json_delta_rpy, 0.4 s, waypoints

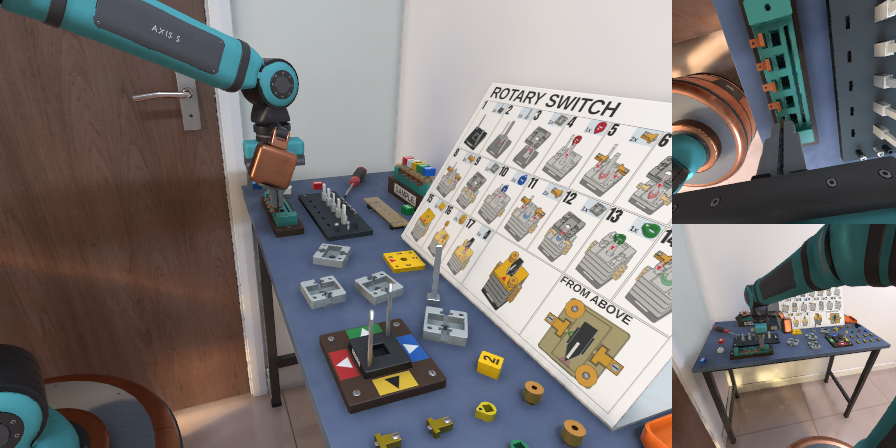R 513 248 838, 0 0 -100, 99 12 0, 3. Camera 487 -517 1119, 17 90 -40, 98 -19 0

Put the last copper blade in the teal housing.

{"arm": {"position": {"x": -0.1, "y": -0.3, "z": -20.8}, "rotation": {"roll": 0.0, "pitch": 0.3, "yaw": 0.1}, "grip": 0.00}}
